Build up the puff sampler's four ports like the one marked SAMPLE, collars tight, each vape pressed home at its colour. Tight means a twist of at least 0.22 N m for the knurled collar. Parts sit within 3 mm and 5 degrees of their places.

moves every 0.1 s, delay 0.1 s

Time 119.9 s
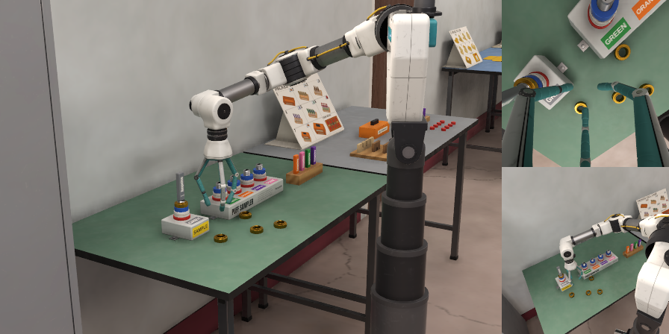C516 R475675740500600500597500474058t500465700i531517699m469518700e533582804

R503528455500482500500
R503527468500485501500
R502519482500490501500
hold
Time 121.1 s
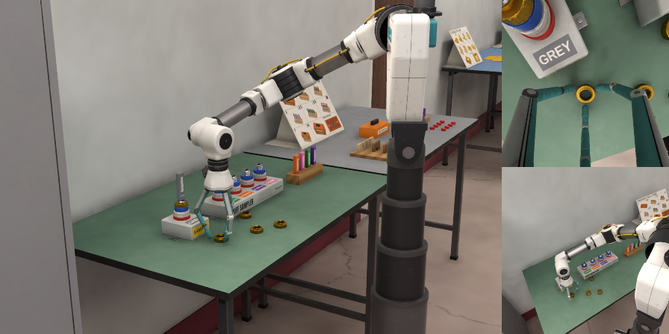C516 R475692723500600500600500501047t500470700i527515699m474515700e529590788

Rt500505500i496498500m505497500
R500500499t500505500i495497500m505497500
Rt500505500m505497500
Rt500501500i499500500m502499500
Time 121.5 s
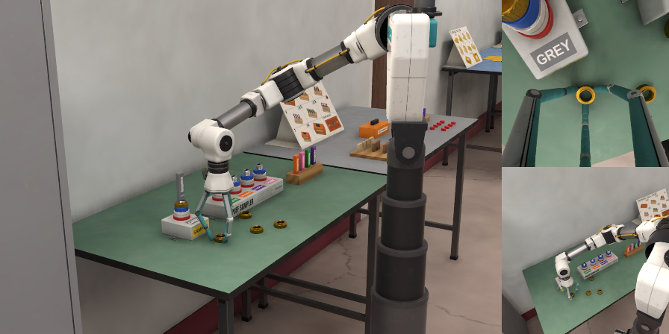C516 R475693723500600500600500501036t500476700i522513700m479512700e529591788

Rt500507498i492495497m509494497
Rt500513495i484490494m517490493
Rt500517494i478487492m523487491
hold
hold
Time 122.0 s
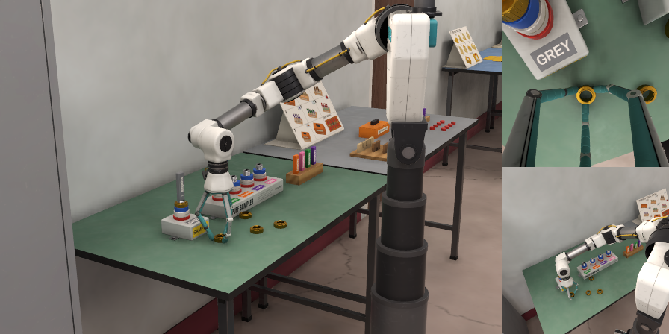C516 R475693723500600500600500501033t500478699i521512699m481512699e529591788

R501486503m521487492
R501473509
R499461523499498500500
R499457536499496500500
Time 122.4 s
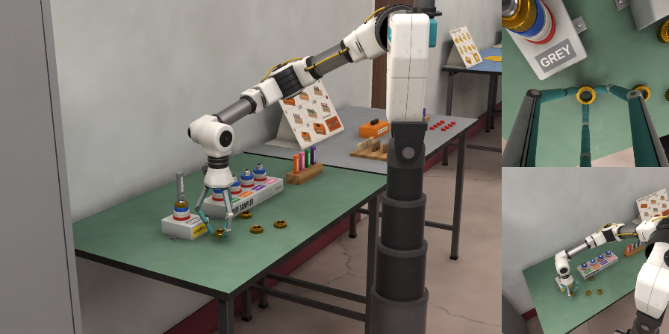C516 R475688725500600500600500501033t500478699i521512699m481512699e529589790

R499458549500494500500
R499463555500493500500
R498468559500493499500
R498472561500493499500
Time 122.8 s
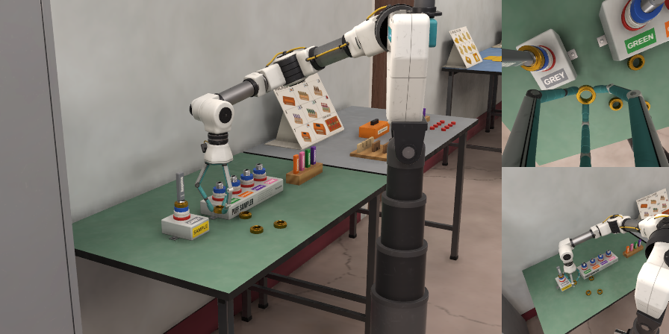C516 R474675741499600500600501508033t500478699i521512699m481512699e533581803

R497475563500492499500
R498477563501492500500
R498479564501492500500
R498481562500493500500
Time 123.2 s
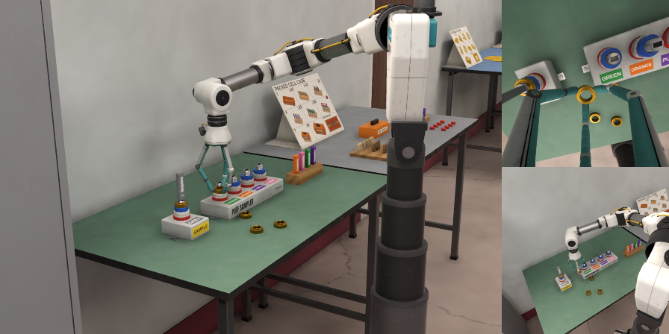C516 R473667763500600500599500517033t500478699i521512699m481512699e540575816

R498489555500493500500
R499498544500495500500
R500502526501497500500t500515496i478489492m521486492
R500501512
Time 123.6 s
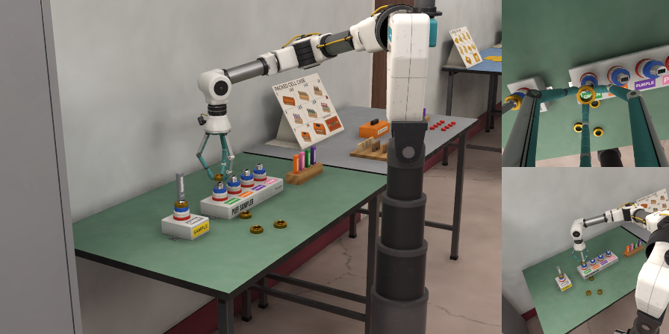C516 R473664781500600499597500524033t500478699i521512699m481512699e548571824

R500499502501499500500
hold
hold
hold
R501502498
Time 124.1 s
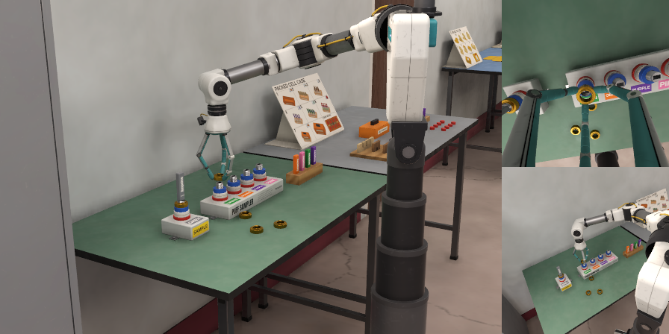C516 R473664783500600500597500525033t500478699i520513699m480511700e548571825

R501506498
R501510498
R501511499i479488493m522488492
R501511499
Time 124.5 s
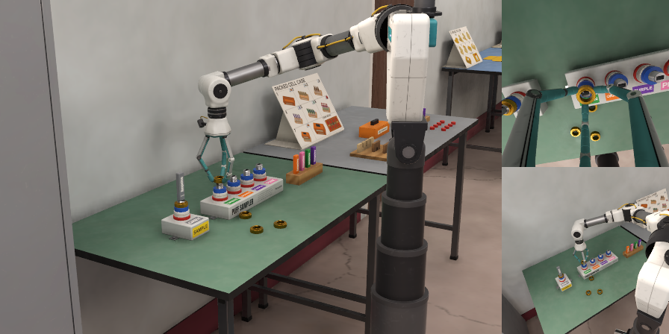C516 R472667783500600500597500525033t500478699i520513699m480511700e548572824

R501510499500504500500
R501507499500523500500
R501503499500545501500
R501500499500562501500
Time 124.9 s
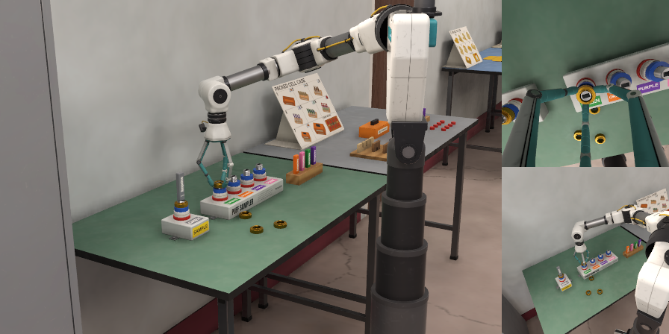C516 R472670782500600500599500512033t500478699i521512699m481512699e548574823

R501500499500565500500e502503500
R501500499500548500500
hold
R501500499500509500500
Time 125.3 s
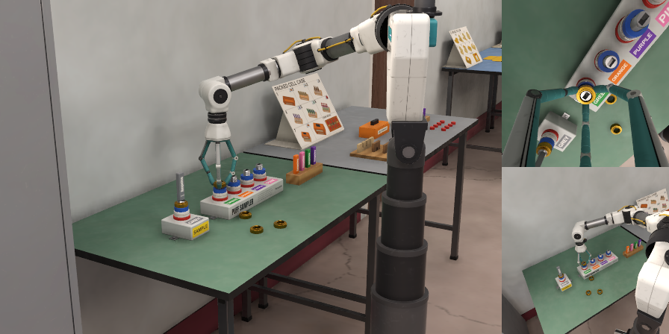C516 R472671783500600500586500449033t500478699i521512699m481512699e548575824

hold
hold
R502499499t500511497i483492495m516489494
Rt500504499i494497498m505496498
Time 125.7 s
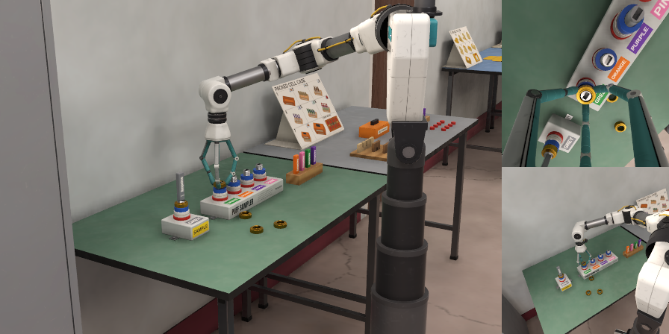C516 R472671783500600500584500445033t500478699i521512699m481512699e548575823

Rt500499500i501500500m500501500
Rt500499500i501501500m499501500
R503499498t500499500i502501500m499501500
R504500497t500498500i502501500m498501500
R508499494t500495500i505503500m494504500
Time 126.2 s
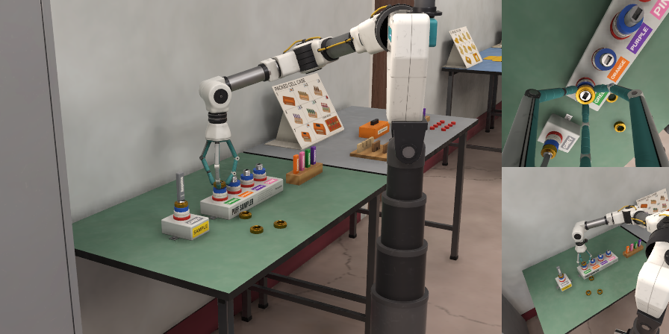C516 R473671782500600500584500446038t500475699i523513699m479513700e549575824

R513499493t500491500i506504500m492505500
R520499499t500491500
R526499505t500495500m497501500
R529499503m499500500
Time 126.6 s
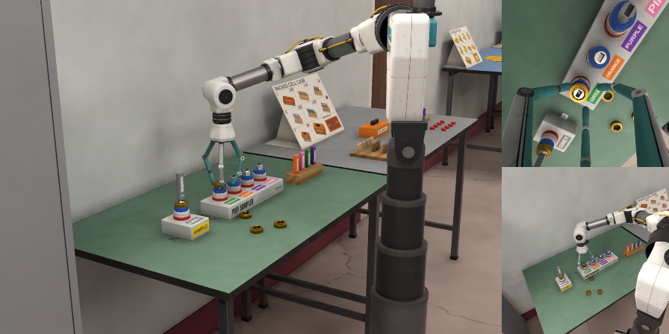C516 R477671782500600500584500446059t500460700i529517699m471517700e551575825

R528499493t500504500
R519499479t500507500
R507499469t500509499
R490498466t500509499
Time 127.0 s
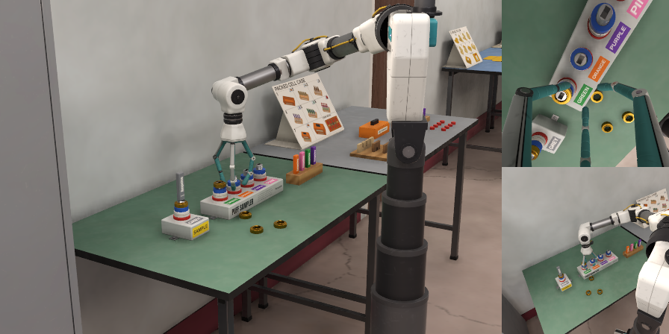C516 R485671781500600501583501445060t500459700i530517699m471517700e556574829

R477498465t500510499
R466497474t500503500
R468497498t500493502
R481497518t500490502
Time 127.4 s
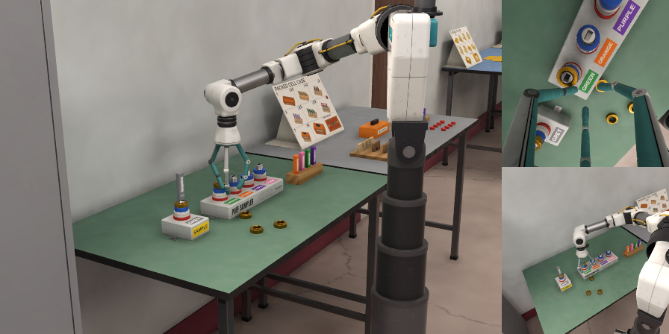C516 R479671772500600500583500445050t500473698i530517699m471517700e549576823

R496498529t500494501
R511499531t500495501
R523501529t500497500
R530500512t500504499
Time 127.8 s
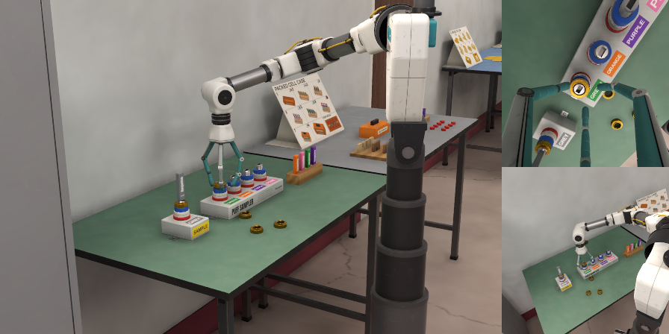C516 R476671780500600500584500446060t500459701i530517699m471517700e550575824

R529499494t500507499
R518498478t500507499
R506498468t500506499
R490498466t500506499
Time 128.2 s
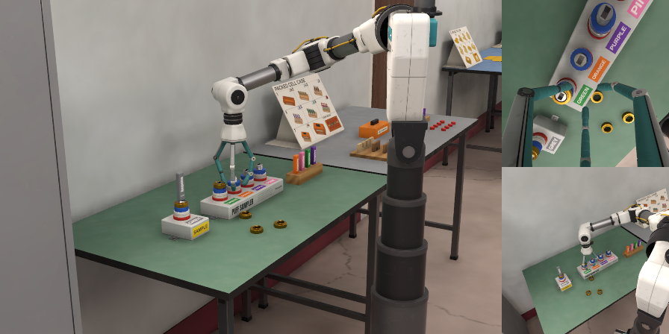C516 R485671781500600500583500445057t500463700i530517699m471517700e556575829

R477498466t500504500
R468497483t500495501
R471497502t500492502
R482498519t500490502
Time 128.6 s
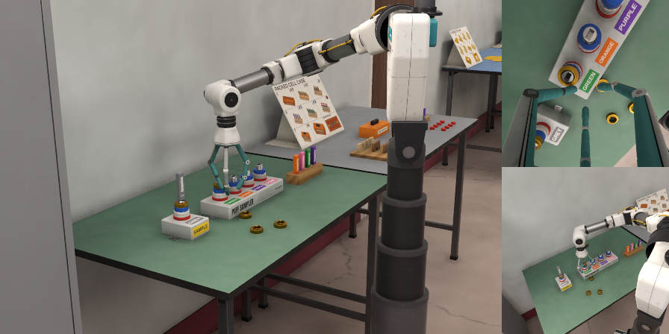C516 R479671772500600500584500445051t500472698i530517699m471517700e549577823

R495499529t500492501
R510500531t500494501e517493516
R524500528t500498500
R530499511t500504499
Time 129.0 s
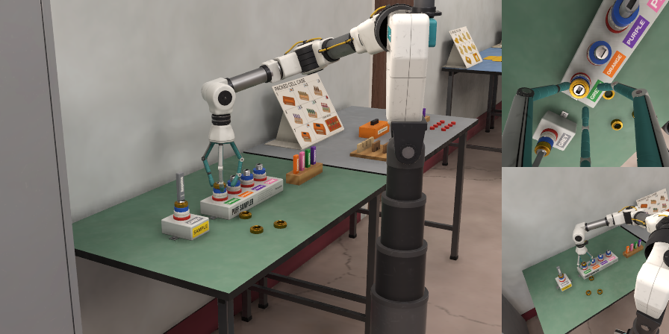C516 R477671781500600500584500446060t500459701i530517699m471517700e550576824

R529499494t500506499
R518499478t500506499
R506499468t500507499
R490498463t500508499
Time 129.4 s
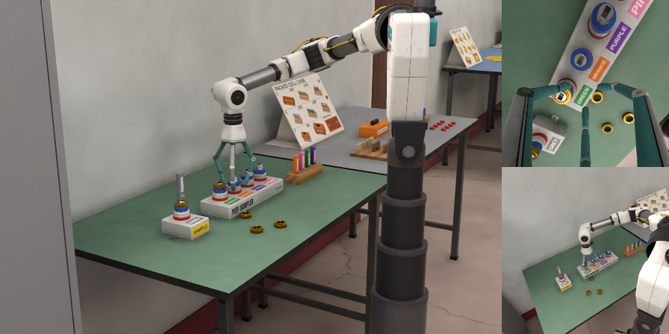C516 R485672781500600500583500445058t500461700i530517699m471517700e556574829

R476498460
R465497477
R466498502t500493502
R477498525t500496501
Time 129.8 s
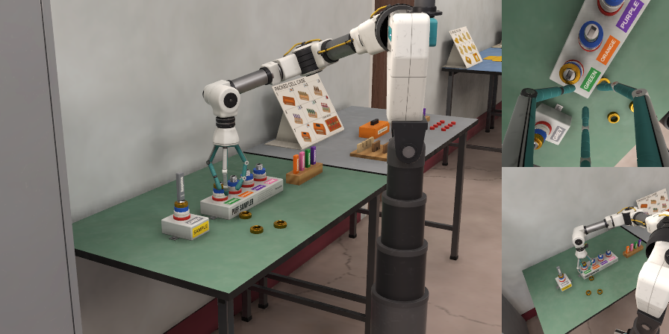C516 R478672771500600500584500445053t500469699i530517699m471517700e548577822

R486499538500496501500
R494499533500479501500
R498499518500459501500
R500498505500444500500
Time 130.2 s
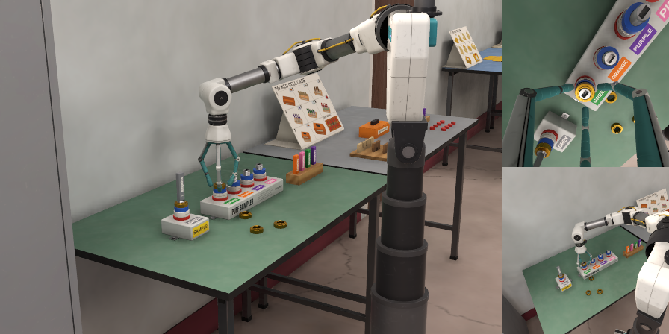C516 R473672782500600500590500457055t500466700i530517699m471517700e548576823

R500498499500438500500
R500498498500437500500
R501499498500437501500
R501499498500436501500
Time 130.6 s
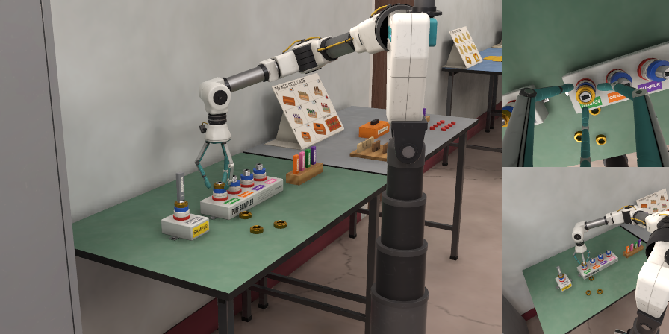C516 R473672783500600500597500526055t500466700i530517699m471517700e548575823

R501499499500439501500
R501498499500457500500
R501498499500477500500
hold
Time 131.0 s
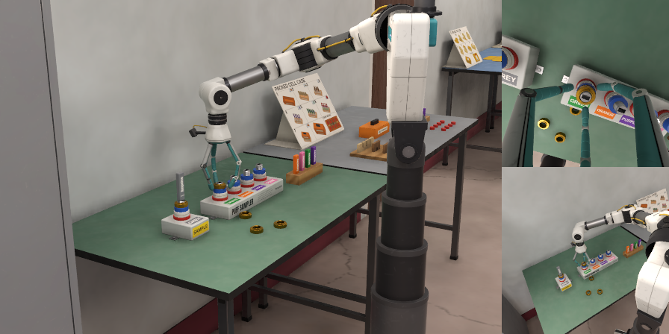C516 R473672783500600499563500577055t500466700i530517699m471517700e548574824

hold
hold
hold
R501499499501479500500e498496500
R501499499501458500500
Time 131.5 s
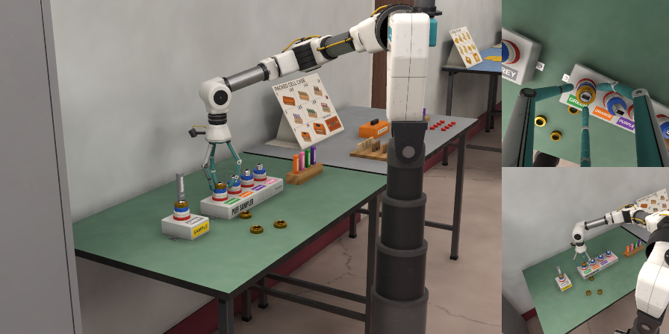C516 R473672782500600499560500580055t500466700i530517699m471517700e548573824

R501499499500441500500
R501498499500436500500
R501498499500435500500
R501498499500435500500
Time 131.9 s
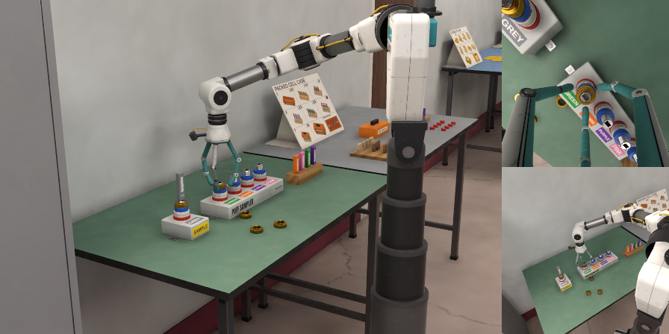C516 R473672783500600500508500600055t500466700i530517699m471517700e547572824

R501499499500435500500
R501499499500434500500
R501499499500434500500
R501498499500434500500
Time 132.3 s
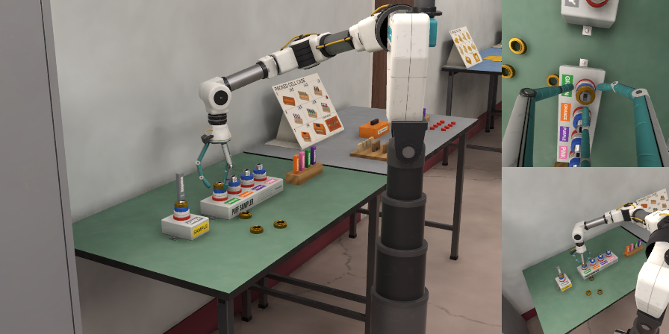C516 R473672783500600500437500577055t500466700i530517699m471517700e547571824

R500498499500435500500
R500498499500438500500
R501499499500456500500
R501499498500476500500
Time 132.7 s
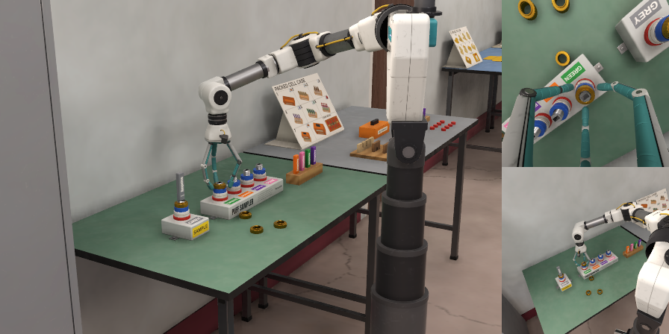C516 R473672783500600500401500512055t500466700i530517699m471517700e546570824

hold
hold
R501499499
hold
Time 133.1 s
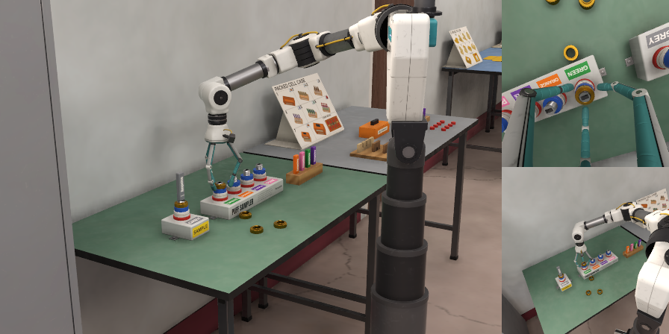C516 R473672783500600500400500491055t500466700i530517699m471517700e546570824

R501498499t500505500i496498500m504497500
R501497499
Rt500505500i496498500m505497500
Rt500505500i496498500m505497500
Rt500505500i496498500m505497500
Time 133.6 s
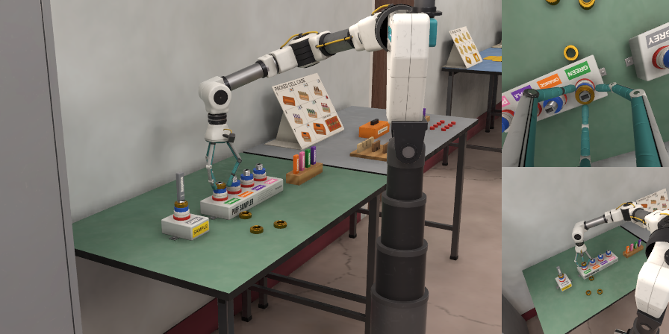C516 R473671783500600500400500491044t500472700i526515699m475514700e546570824

R501499499t500505500i496498500m505497500
Rt500501500i496498501m501500500
Ri497498501
R501499499500512500500i500499500
